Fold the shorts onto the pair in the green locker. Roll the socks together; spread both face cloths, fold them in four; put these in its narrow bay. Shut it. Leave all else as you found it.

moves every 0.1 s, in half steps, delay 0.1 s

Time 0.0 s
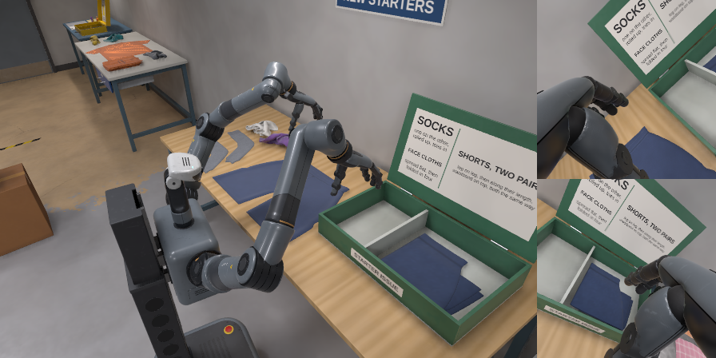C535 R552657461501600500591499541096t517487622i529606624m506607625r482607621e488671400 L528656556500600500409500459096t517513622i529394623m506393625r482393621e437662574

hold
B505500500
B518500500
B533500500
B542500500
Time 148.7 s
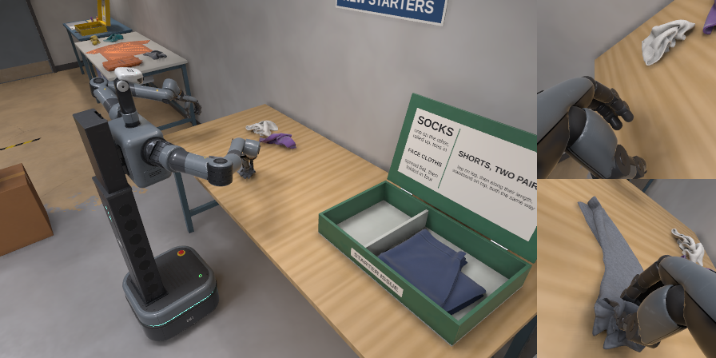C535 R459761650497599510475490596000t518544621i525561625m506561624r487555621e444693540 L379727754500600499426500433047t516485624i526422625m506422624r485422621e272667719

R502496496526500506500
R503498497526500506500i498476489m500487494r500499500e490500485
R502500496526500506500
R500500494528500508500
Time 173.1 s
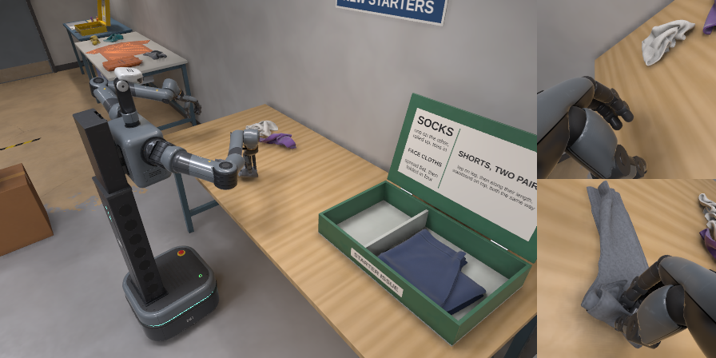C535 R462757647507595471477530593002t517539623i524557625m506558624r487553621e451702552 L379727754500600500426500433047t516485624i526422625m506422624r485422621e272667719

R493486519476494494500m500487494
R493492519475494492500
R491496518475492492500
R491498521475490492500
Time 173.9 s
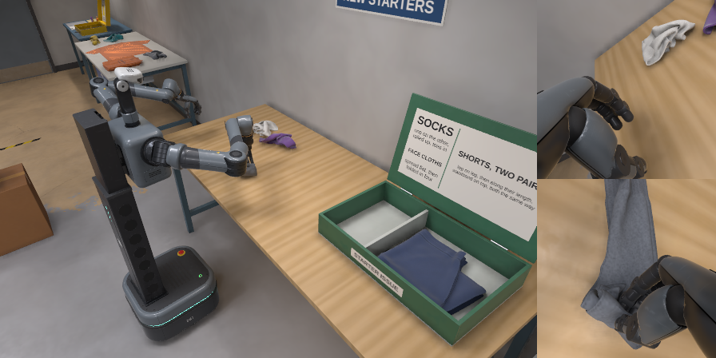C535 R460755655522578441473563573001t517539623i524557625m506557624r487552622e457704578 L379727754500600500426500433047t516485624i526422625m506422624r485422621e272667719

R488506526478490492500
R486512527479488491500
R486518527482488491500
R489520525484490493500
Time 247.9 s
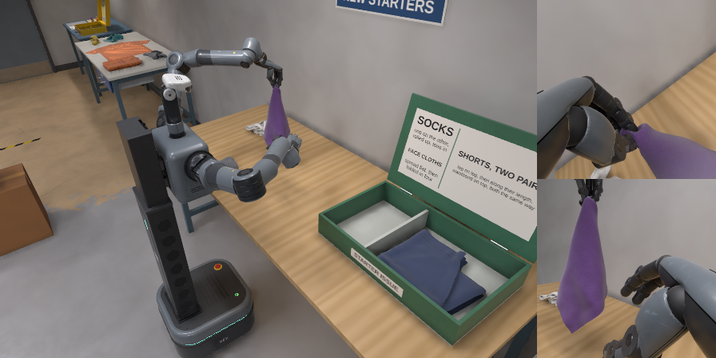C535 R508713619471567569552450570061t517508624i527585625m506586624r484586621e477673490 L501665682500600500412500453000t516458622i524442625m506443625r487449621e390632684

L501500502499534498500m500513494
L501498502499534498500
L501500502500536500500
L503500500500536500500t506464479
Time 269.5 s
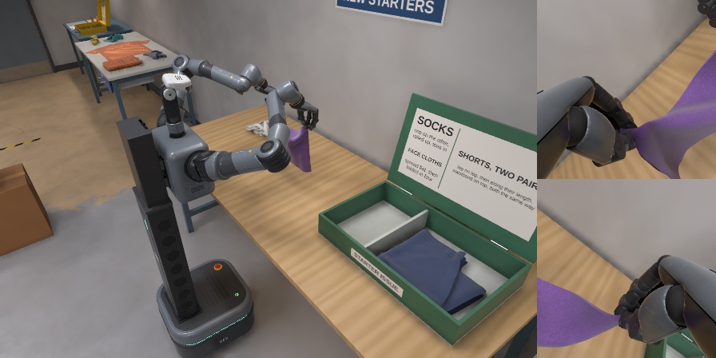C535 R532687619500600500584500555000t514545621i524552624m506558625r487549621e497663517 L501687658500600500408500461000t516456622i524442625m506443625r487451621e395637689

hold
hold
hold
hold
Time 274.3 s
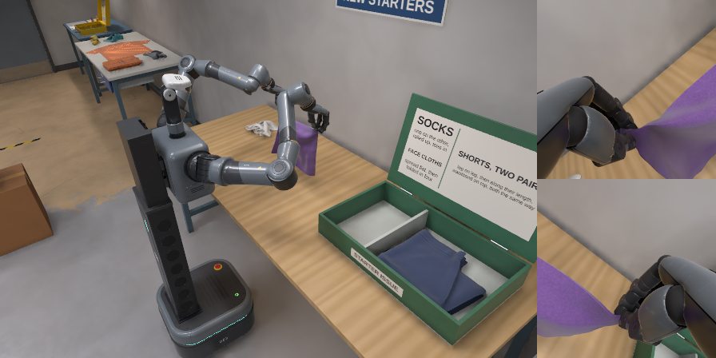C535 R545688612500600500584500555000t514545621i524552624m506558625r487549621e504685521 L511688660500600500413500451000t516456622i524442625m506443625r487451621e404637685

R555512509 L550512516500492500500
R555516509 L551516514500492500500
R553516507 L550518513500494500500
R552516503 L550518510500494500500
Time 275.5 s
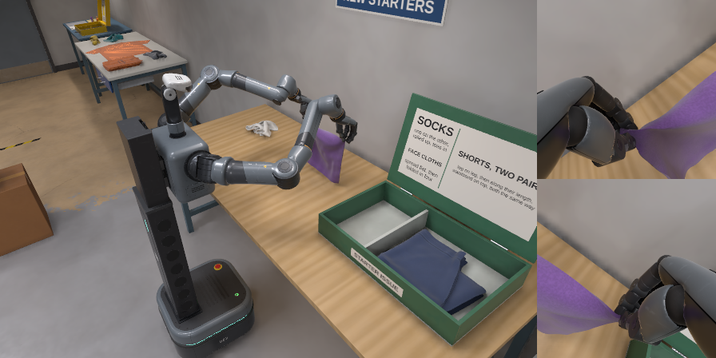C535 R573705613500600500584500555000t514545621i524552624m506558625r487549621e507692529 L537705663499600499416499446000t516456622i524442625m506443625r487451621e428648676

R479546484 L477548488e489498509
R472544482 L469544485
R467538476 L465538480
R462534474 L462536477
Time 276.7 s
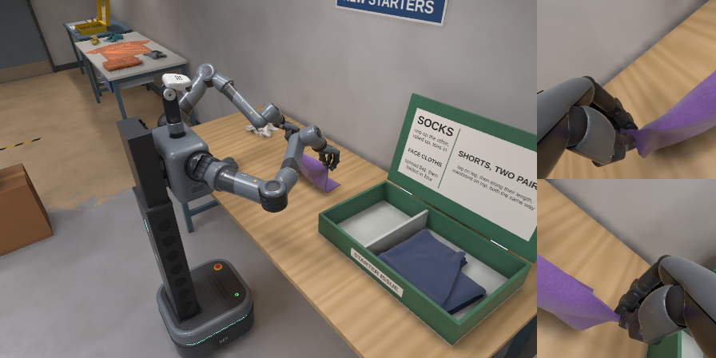C535 R551730599500600500583500555000t514545621i524552624m506558625r487549621e494695502 L516730649500600500416500446000t516456622i524442625m506443625r487451621e422646681

R464536476 L462536477
R465536474 L464538476e502500499
R464536473 L464538476
R464536473 L464536476
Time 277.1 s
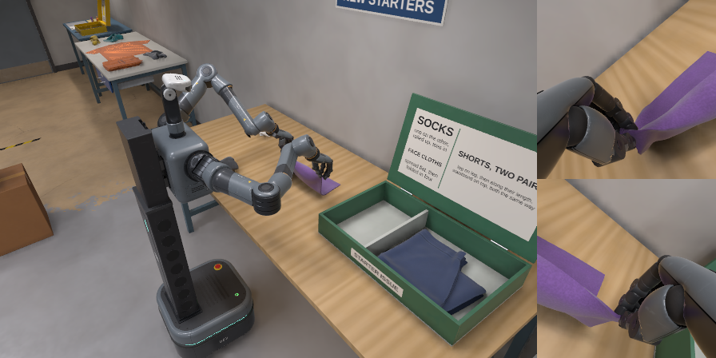C535 R544738594500600500583500555000t514545621i524552624m506558625r487549621e488692495 L508738644500600500416500446000t516456622i524442625m506443625r487451621e422647681

R464534473 L462536477
R464534476499502498500 L462536477
R464534476 L462536477
R464536473 L462536477e510506494
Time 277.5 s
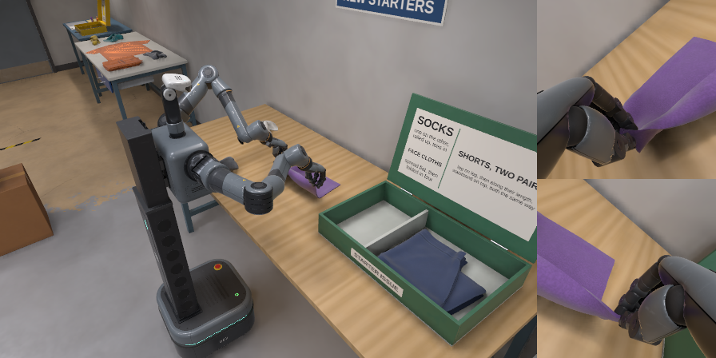C535 R536745588501600500584499555000t514545621i524552624m506558625r487549621e482686490 L500746639500600499416500446000t516456622i524442625m506443625r487451621e424649682

R464534473 L462536477
R462534474 L462534477
R462534474 L462534477
R464534473 L462534477
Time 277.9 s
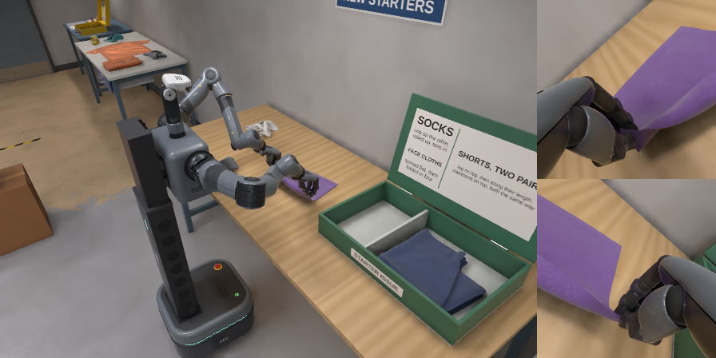C535 R528753583501600500584499555000t514545621i524552624m506558625r487549621e477677488 L492753634500600499416500446000t516456622i524442625m506443625r487451621e427652681

R465532472 L462534474
R468528472e482428523 L464532476e518512487
R467528473e489404546 L462530477
R459534477e498402562 L459530477
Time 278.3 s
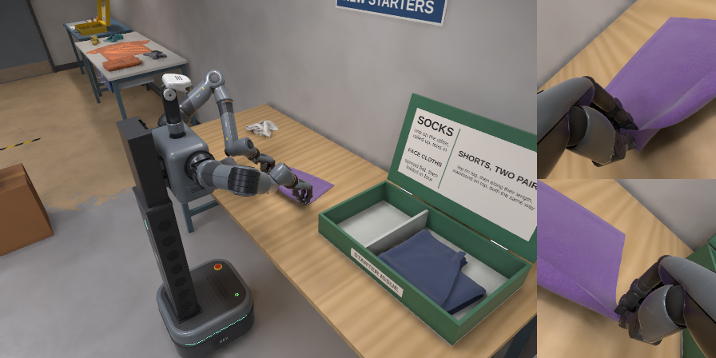C535 R520759577501600500584499554000t514546621i524552624m506558625r487549621e473663492 L484760628500600499416500446000t516456622i524442625m506443625r487451621e430654679

R463526481e499434551 L466526482
R477518485e499464530 L477518488
R490510488e499482517 L488510492
R495506491500500500500e499490508 L492506494
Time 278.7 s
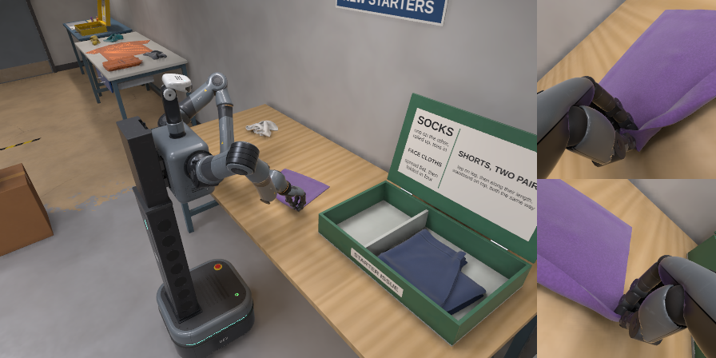C535 R514764574500600500584500555000t514546621i524552624m506558625r487549621e473653500 L478764625500600499416499446000t516456622i524442625m506443625r487451621e433657677

R496502495e498494504 L495502497
R500500497e500496503 L497500500
hold
hold
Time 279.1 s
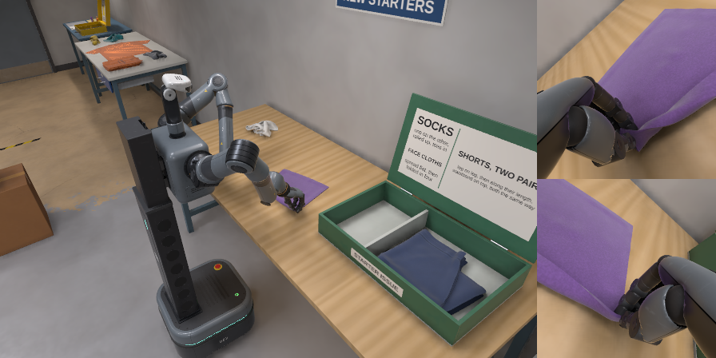C535 R514764574500600500584500555000t514546621i524552624m506558625r487549621e473653500 L478764625500600499416499446000t516456622i524442625m506443625r487451621e433657677

R499500498500500500500 L497504497502500499500
R496502498500498500500t508532481e500494506 L496508495t507466480
R496504498500494503500t507522488i499486493m500489494r500503500e499492508 L495508497501500502500t505475487i498520491m500510495r500497500
R497504497498488504500t504506498i500497498m500494497r499506500e500492506 L496506498498500504500t502492497i499510496m500504498r499494500
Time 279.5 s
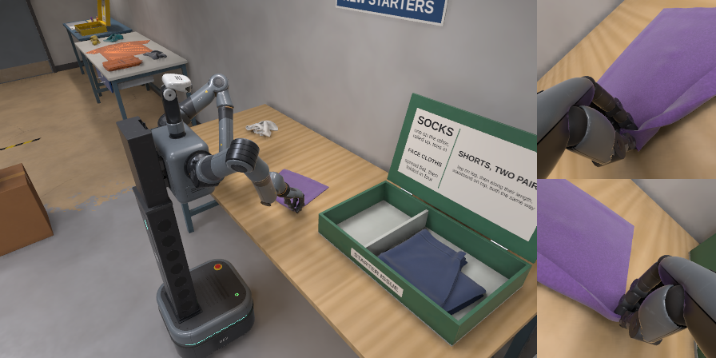C535 R513765574499600500583501556000t514546621i524552624m506558625r487550621e473652501 L477766624500600500416500446000t516457622i524442625m506443625r487450621e434658676

R499502498495484507500t503487502i501510501m500504499r499509500 L499502498495500507500t501511501i500496499m500495499r499490500
R497500500494484508500t503479503i502517501m500510499r499512500 L499500498495500510500t501519501i501490499m500489499r499488500
R498498501495490507500t504477502i502517500m500511499r499509499 L497500500495500507500t501520501i501488499m500489499r499491499
R500498500t501488501i501510500m500507500r499510500e500484521 Lt501512501r499491500
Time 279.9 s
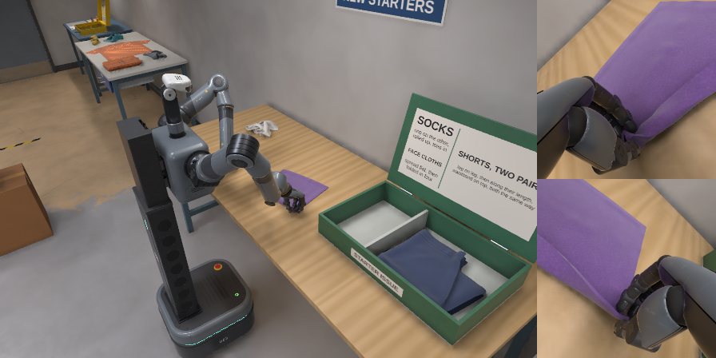C535 R512765573495600496576507564023t517527624i525567624m506567624r486562621e474649505 L477766624495600497416494446024t517473623i525433624m506433624r486438621e434658677

R499500498498498501500t500499500i500500501m500500501r500505500e501484523 L500500500500500503500t500502500i500498500m500499500
R496500498494492505500t499499500i500501500m500502500r499507501 L499500498496500508500t500501500i500499500m500499500r499494500
R493498498491486511500m500502500 L493500495492500512500
R488500495489484512500i500502500r500503500 L488500492490500513500t500501500
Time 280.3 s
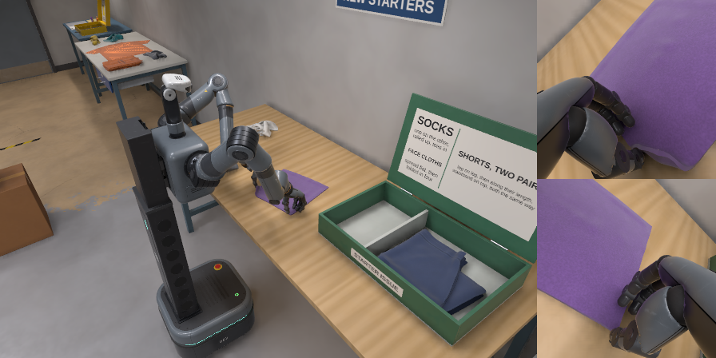C535 R512765573491599491572512568030t517524624i526570624m506570624r485570621e474645511 L476766623489599494417488446031t517477623i526430624m506430624r485430621e433658678

R482500491491484511500 L484498490492500512500
R483496489492484509500 L481496487492500509500
R484492490492484506500 L483494489495500507500
R486486499495484504500 L488490492497500505500
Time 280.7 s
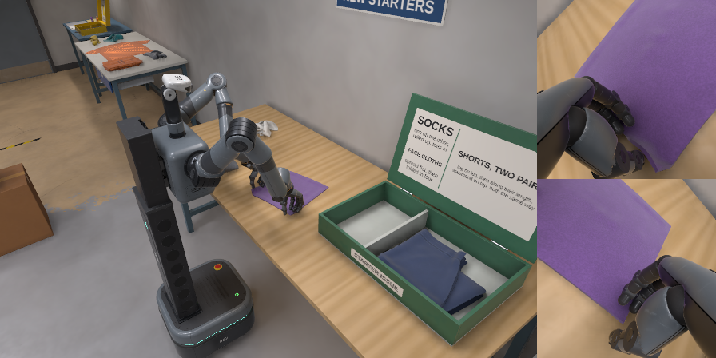C535 R508764570486598483563522575032t517523624i526571625m506571625r485571621e472641516 L472765620482598489418479447032t517477623i526430624m506430624r485430621e431657680

R493482498497482503500e489496491 L495482497497500505500
R508470488497484503500e484500475 L501468502
R523460478498486501500e475504461 L508456504
R532448486503484500500e471510451 L516448510503500497500
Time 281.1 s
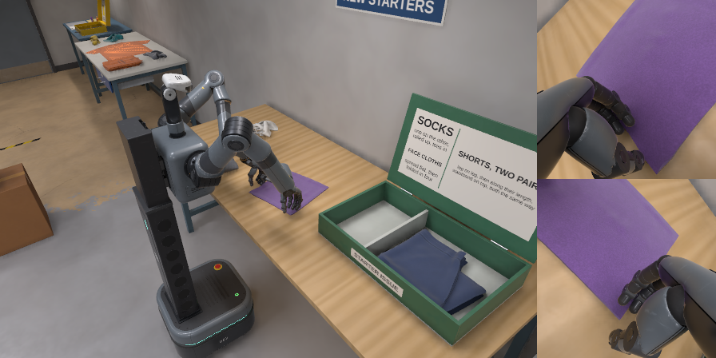C535 R509758568487597480553523582032t517523624i526571625m506571625r485571621e468640511 L472759621480597487418476447032t517477623i526429624m506430624r485430621e428653681

R540444492506482498500e478522446 L523442515505500493500
R547442497507484496500e485528448 L531440521506500492500
R552444500507484496500e494528458 L536442524506500492500
R554448502507484496500 L539448525505500493500
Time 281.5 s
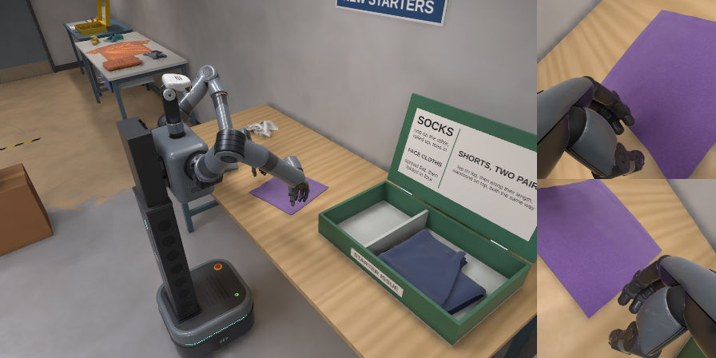C535 R519746567492598484542518589032t517523624i526571625m506571625r485571621e465646500 L478747625485598491417483447032t517477623i526429624m506430624r485430621e422647682

R551454499507484496500 L535454523505500493500e480480498
R540468492506484498500 L525468518e487484498
R527484488502486499500 L513482510
R514494491500492500500
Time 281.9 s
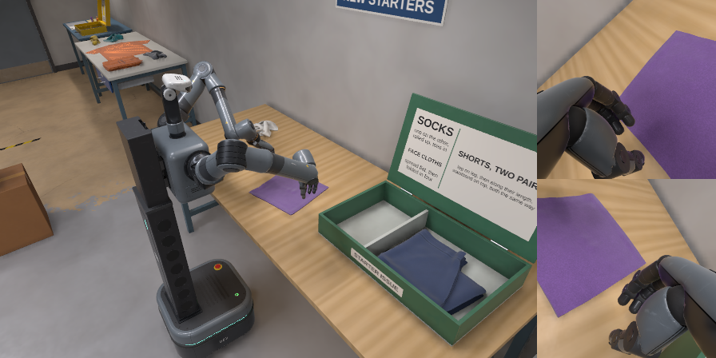C535 R528739566496599487532513594032t517523624i526571625m506571625r485571621e466651496 L484740628488599493417486446032t517477623i526429624m506430624r485430621e419644682

hold
L500500500
hold
L501498504
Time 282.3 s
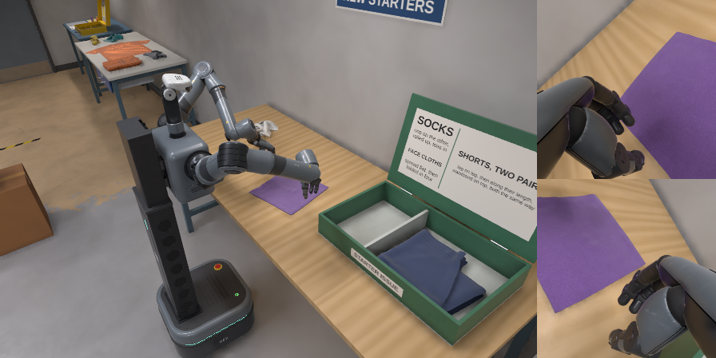C535 R528739566496599487531513594032t517523624i526571625m506571625r485571621e467651496 L484740628488599493417486446032t517477623i526429624m506430624r485430621e419644682

R504496507 L501492520
R506488516500498500500 L500484540500500497500m500499500r500499500
R509482523 L499478564
R510478531502498499500 L499472579500500497500
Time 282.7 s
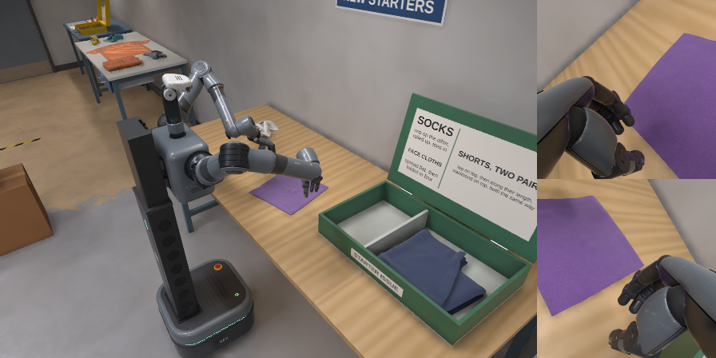C535 R530737569496599487530514594032t517523624i526571625m506571625r485571621e468651497 L485737636489599493417488446032t517477623i526429624m506429624r485429621e413644687

R510476533504498499500 L500472587503500497500e436500536
R510476533504496499500 L503472587503500497500t500501500i500499500e436500530
R510478531 L503474587e439506530
R509480532502498499500 L501478588500500497500m500499500r500499500e442510528
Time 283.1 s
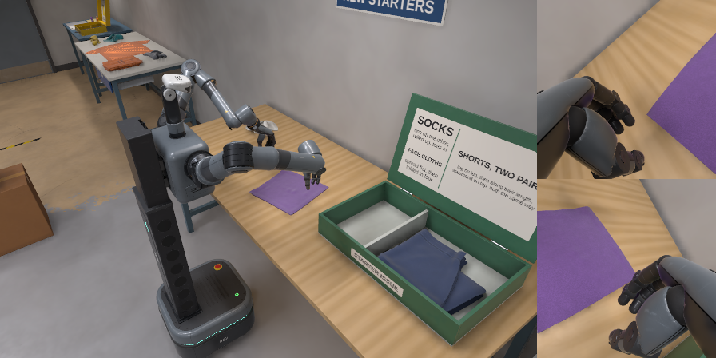C535 R532732576497599489528511595032t517523624i526571625m506571625r485571621e471652499 L485731655491599494416490446033t517478623i526429624m506429624r485429621e399645694

R506482535502498499500 L500484589502500496500
R504484536503496500500 L501486591
R503484534504496499500 L502490590503500497500
R502486533 L505492590
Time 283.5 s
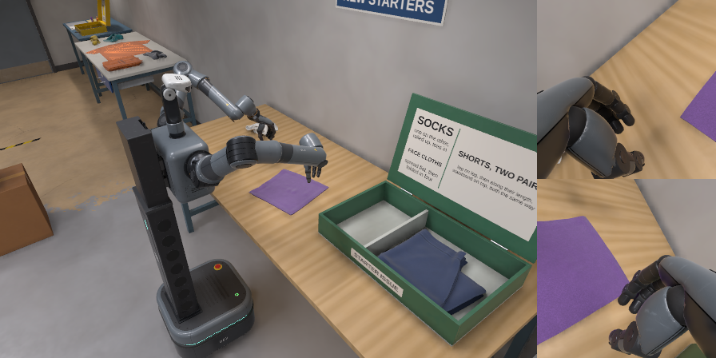C535 R533728583497600491526510596032t517523624i526571625m506571625r485571621e474650504 L486728674494600495416492446034t517478623i526429624m506428624r485428621e388648699

R500490531503498497500 L502498590503500497500
R499490530 L501500591503498495500e469516510
R496490529503498500500 L501502591503498495500e474514509
R496490529504498499500 L502504590503500495500e479516510
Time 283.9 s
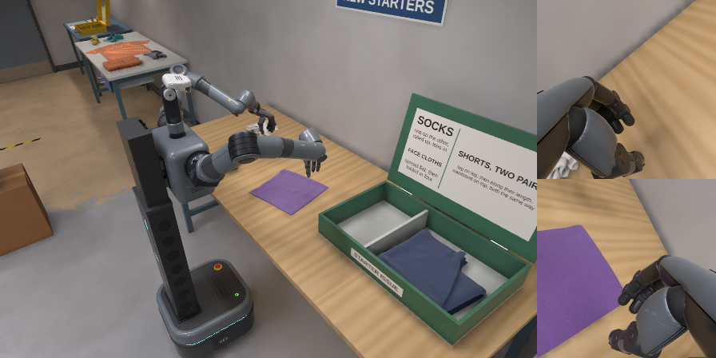C535 R533726590498600492525508597032t517523624i526571625m506571625r485571621e475648508 L487727694497600497416496446034t517478623i526429624m506428624r485428621e382652702

R498492528504498499500 L502506590505500496500e482516510
R496494529 L501508591505500496500e486516509
R495492531503498500500 L502508590503500495500e489518509
R493492532504498499500 L502510590e492526512
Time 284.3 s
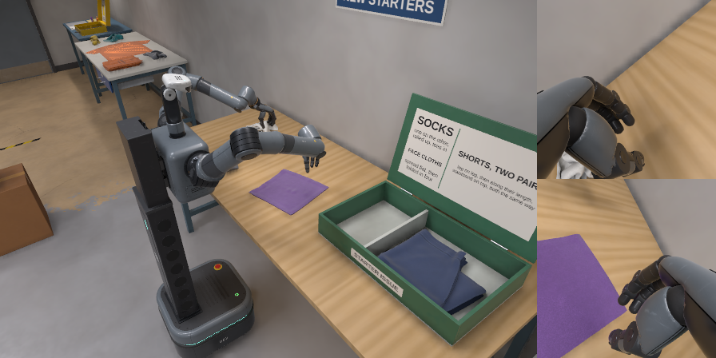C535 R532724596498600494523506597032t517523624i526571625m506571625r485571621e476647511 L488729713500600500416500446034t517478623i526429624m506428624r485428621e379656704

R492494531e508504506 L502510590503500495500
R490494532502498499500e511506507 L502512590
R492494533504498499500 L504514588503500495500
R488496536e509502514 L505516587503500495500
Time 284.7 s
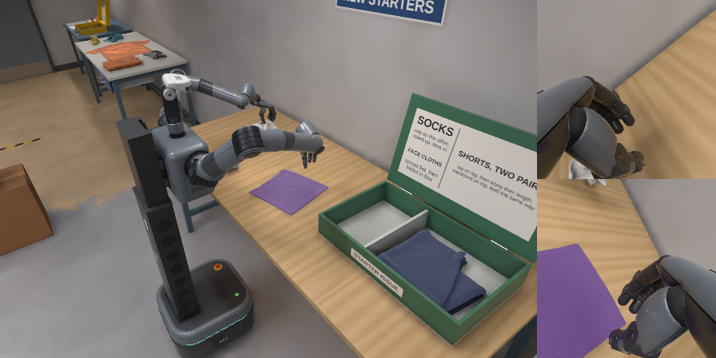C535 R530723603499600496522504597032t517523624i526571625m506571625r485571621e478647514 L489732732503600501416503446034t517478623i526429624m506428624r485428621e379660706

R485496541504498499500e510502515 L507516589505498496500
R482496544e511500519 L507518589506498495500
R479496549503498500500e514502522 L510522586505500493500
R475498558503496500500e513502528 L514526585503500495500
